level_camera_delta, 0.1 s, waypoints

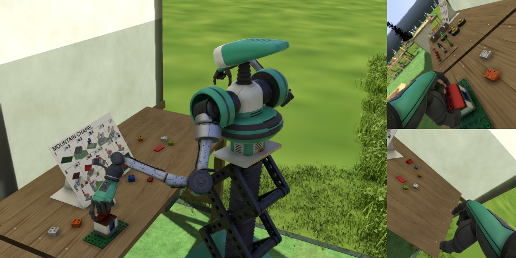R 188 705 2105, 0 100 0, -93 0 37, 49, tips 15 3 124, 15 91 125, 7 44 74, -10 40 66, -22 39 59. L -325 933 1171, 3 100 -4, 45 2 89, 39, tips 15 -9 117, 16 -83 117, 6 -45 63, -10 -43 56, -22 -42 51. Base. Camera 1798, 1 43 90, 100 -3 0

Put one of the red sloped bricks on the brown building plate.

R500500500500500500501t500500500i500501500m500500500r500500500l500500500 L500503500500500500485t502490499i500510498m500500500r500500500l501501501 B499500500
